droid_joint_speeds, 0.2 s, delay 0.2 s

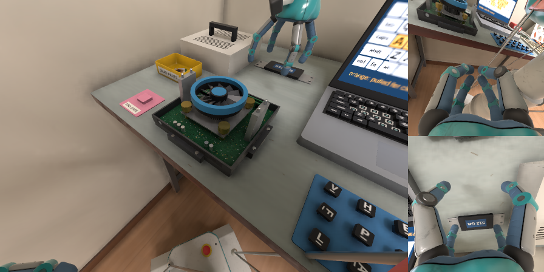R joints 64 71 -72 108 85 -77 74, 432 -327 914, 0 1 -100, 92 -39 0, 108, tips 0 -61 123, 61 0 123, 0 61 123, -61 0 123. L joints -16 55 -45 134 -84 23 -102, 170 99 873, 19 -95 -26, -33 -31 89, 13, tips 0 14 123, 13 0 124, 0 -13 124, -13 0 123. Torso joints 477. Base. Head -21 50. Camera 148 -28 1066, 60 -23 -77, -36 -93 0

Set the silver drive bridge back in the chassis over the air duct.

[-0.09, 0.01, 0.02, -0.43, 0.10, 0.07, -0.66, 0.13, 0.000, 0.000, 0.000, 0.000, 0.000, 0.000, 0.000, 0.000, 0.000, 0.000, 0.000, 0.000, 0.00, 0.00, 0.00, 0.00, 0.00, 0.00, 0.00, 0.90, 0.000, 0.000, 0.000, 0.000, 0.000, 0.000, 0.000, 0.000, 0.000, 0.000, 0.000, 0.000, 0.000, 0.000, 0.000, 0.00, 0.00, 0.00]
